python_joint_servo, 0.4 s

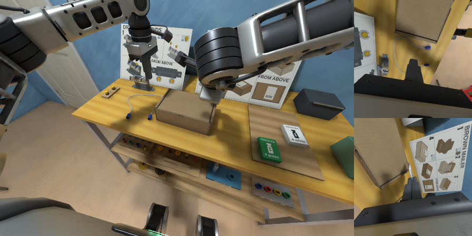R joints 123 13 -110 116 -112 84 25, 463 -32 191, 73 -14 -66, 65 -12 75, 0. L joints 101 37 -88 76 96 -100 -58, 527 218 169, 0 0 -100, -99 13 0, 0. Torso joints 346. Base. Head 12 47. Camera 118 17 399, 67 14 -73, 21 -98 0
right.servo_j([2.141, 0.230, -1.921, 2.025, -1.951, 1.468, 0.441])
right.gripper.move(0.000)
left.servo_j([1.755, 0.639, -1.540, 1.320, 1.682, -1.742, -1.012])
left.gripper.move(0.000)
torso.move(0.346)
base.move(0.000, 0.000, 0.000)
head.move(0.211, 0.819)

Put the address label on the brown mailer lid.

right.servo_j([2.072, -0.059, -1.981, 1.877, -2.128, 1.543, 0.604])
left.servo_j([1.755, 0.638, -1.540, 1.320, 1.682, -1.742, -1.011])
